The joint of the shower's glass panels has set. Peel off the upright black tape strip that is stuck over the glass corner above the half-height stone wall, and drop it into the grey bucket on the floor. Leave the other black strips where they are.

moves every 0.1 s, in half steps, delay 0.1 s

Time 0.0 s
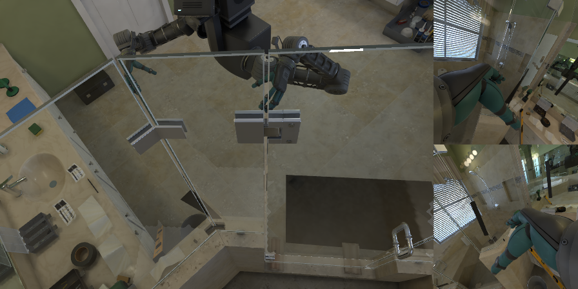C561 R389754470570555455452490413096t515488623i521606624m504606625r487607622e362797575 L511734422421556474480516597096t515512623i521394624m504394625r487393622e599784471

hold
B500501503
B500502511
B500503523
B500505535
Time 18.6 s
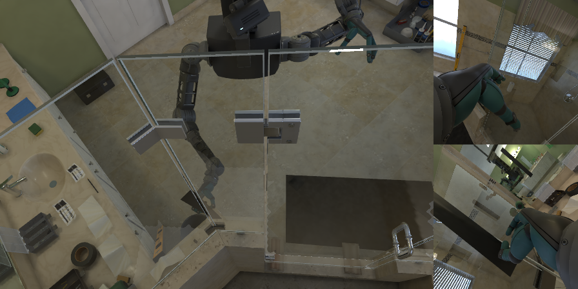C561 R448820339532500405405500468009t517530606i518564607m506544574r490540566e415831471 L603734461463556426417516553096t515512623i521394624m504394625r487393622e629783558

hold
hold
R503500491
R509502480e527500488
R512500477e534502488
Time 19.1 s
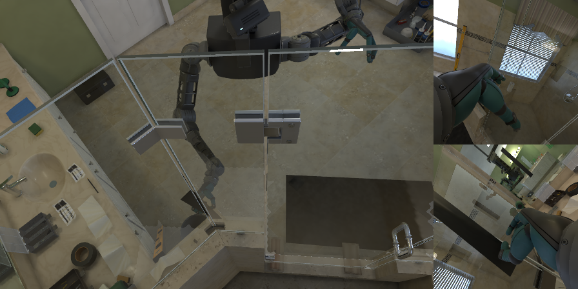C561 R448821338532500405405500468009t517530607i518564607m506544574r490540566e417831470 L603734461463556426417516553096t515512623i521394624m504394625r487393622e629784558

R510502482e528500491
R504500487
R504500489
R504500489
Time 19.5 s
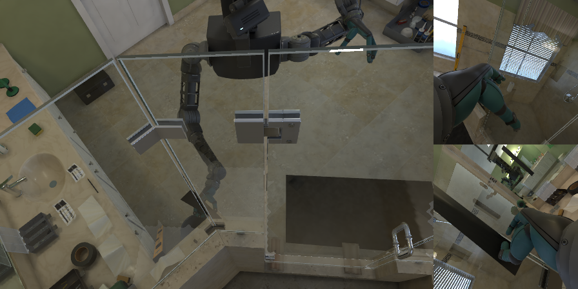C561 R450821334532500405405500468009t517530606i518564607m506544574r490540566e421831468 L603734461463556426417516553096t515512623i521394624m504394625r487393622e629783558

R502500488t500499501
hold
Rt500498502i499500501
Rt500498503
Ri499500502
Rt500503503i500496502
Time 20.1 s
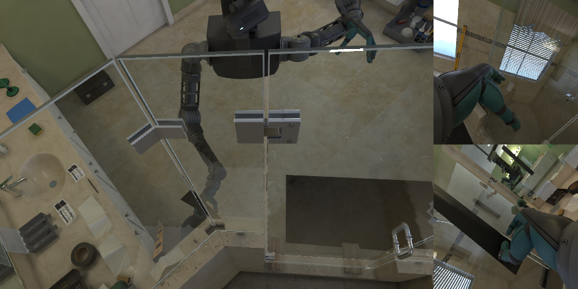C561 R450821334532500405405500468009t518530604i518564607m506544574r490540566e422831468 L603734461463556426417516553096t515512623i521394624m504394625r487393622e629784558

R503500491t500503502i500496501
R505500491i501496501
R507500492t500499501i501495500
R509498492
R511498491498500499500i500495500
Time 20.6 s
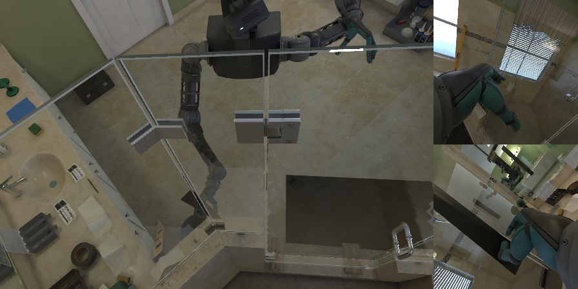C561 R450821334532500405405500468008t518530606i518562608m506543574r490540566e422831468 L603734461463556426417516553096t515512623i521394624m504394625r487393622e629784558

R513498492i500495500
R515498494
R516498495
Rt499502500i500498499
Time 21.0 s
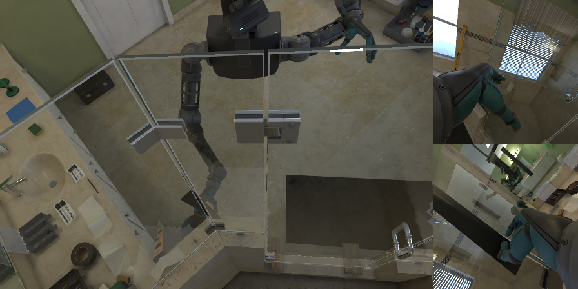C561 R450821334531500405405500469008t518529606i518560607m506543574r490540566e422831468 L602734461463556426417516553096t515512623i521394624m504394625r487393622e629783558

Rt501510497i502491496m500500497r500500498
Rt501517492i503484491r500500497
R513498494t502520490i504481490m500500497
Rt502517491i502486494m500500497r500500497
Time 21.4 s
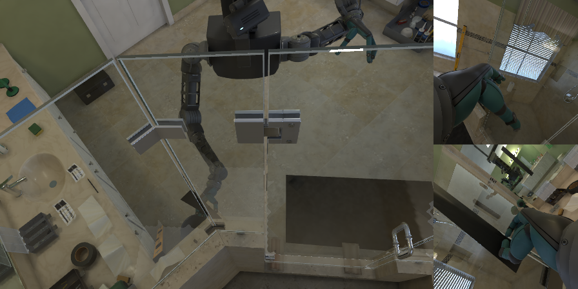C561 R452821334532499405405500468000t518537603i521552602m506543572r490540564e423831468 L603734461463556426417516553096t515512623i521394624m504394625r487393622e629783558

Rt502516493m500500497r500500497
Rt502516492i502488495m500500497
Rt502517491i502486494m500500497r500501497
Rt503518490m500500497
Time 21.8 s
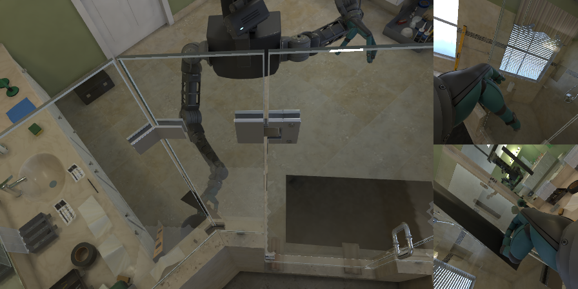C561 R452821334532499405405500468000t518539603i520552603m506544568r490540561e423831468 L603734461463556426417516553096t515512623i521394624m504394625r487393622e629783558

Ri503485492m500500497r500501497
Rt503519489m500500497r500501497
Ri503485491m500501498
Rm500501498r500501499
